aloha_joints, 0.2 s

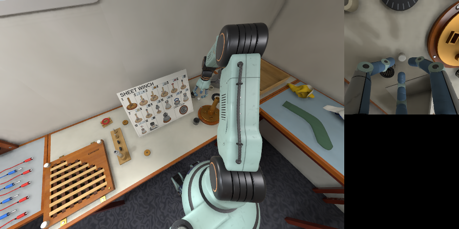R joints 32 39 90 7 44 -162, 458 -296 60, 1 0 -100, -58 81 0, 33, tips 0 -25 147, 21 12 146, -21 12 147. Torso joints 276. Base. Camera 36 176 693, 48 -27 -83, -48 -88 0
[0.558, 0.689, 1.563, 0.114, 0.770, -2.828, 0.23, 0.000, -0.025, 0.147, 0.021, 0.012, 0.146, -0.021, 0.012, 0.147, 0.276, 0.000, 0.000, 0.000]

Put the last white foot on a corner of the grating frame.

[0.557, 0.706, 1.554, 0.119, 0.764, -2.830, 0.23, 0.000, -0.025, 0.147, 0.021, 0.012, 0.146, -0.021, 0.012, 0.147, 0.276, 0.000, 0.000, 0.000]
